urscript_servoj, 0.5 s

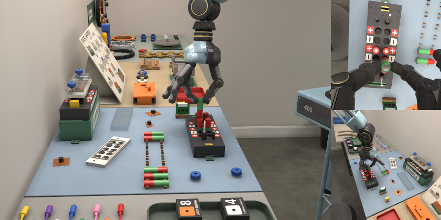R joints 48 12 11 130 16 41 -34, 453 -238 139, 11 19 -98, 95 -29 5, 14, tips 0 -20 176, 30 94 176, 0 18 178, -30 108 170. Torso joints 477. Camera 1043 862 558, -37 -86 -35, -92 39 0
servoj([0.8433, 0.2141, 0.1836, 2.2675, 0.2785, 0.7121, -0.5878])
rq_move(232)
set_thumb([0.000, -0.020, 0.176])
set_index([0.030, 0.094, 0.176])
set_middle([0.000, 0.018, 0.178])
set_ring([-0.030, 0.108, 0.170])
set_torso([0.477])

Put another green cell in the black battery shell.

servoj([0.8512, 0.2655, 0.1800, 2.2857, 0.3071, 0.6419, -0.6016])
rq_move(255)
set_thumb([0.000, -0.014, 0.174])
set_middle([0.000, 0.009, 0.175])
set_ring([-0.030, 0.109, 0.170])
